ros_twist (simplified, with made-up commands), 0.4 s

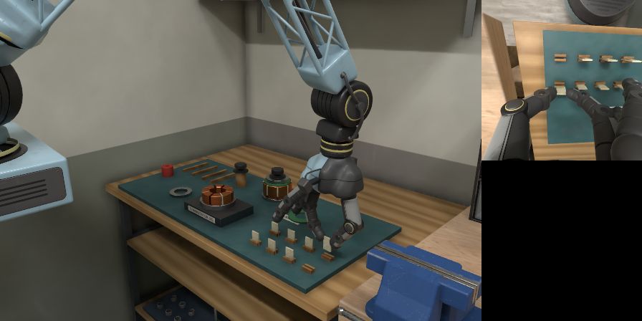R 599 -315 69, 0 6 -100, -4 100 6, 15, tips 0 -21 176, 30 112 166, 0 17 178, -30 113 167. Camera -25 -826 497, 59 74 -32, 78 -63 -3

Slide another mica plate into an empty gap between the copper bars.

twist: {linear: {x: -0.031, y: 0.175, z: 0.142}, angular: {x: 0.00, y: 0.01, z: -1.02}}
gripper: {position: 0.000}
thumb: {thumb_x: 0.000, thumb_y: 0.000, thumb_z: 0.000}
index: {index_x: 0.000, index_y: -0.025, index_z: 0.014}
middle: {middle_x: 0.000, middle_y: 0.000, middle_z: 0.000}
ring: {ring_x: 0.000, ring_y: -0.025, ring_z: 0.015}
